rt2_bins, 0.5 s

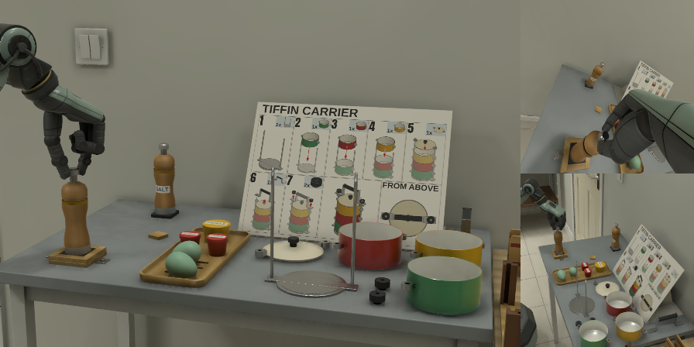R 457 -210 180, 0 0 -100, 86 -51 0, 8, tips 18 36 149, 23 72 150, 8 54 84, -14 51 75. Camera -801 -901 489, 94 25 -22, 26 -97 1

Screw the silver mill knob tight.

0 128 128 128 128 128 128 227 119 118 130 133 138 130 128 128 128 128 128 128
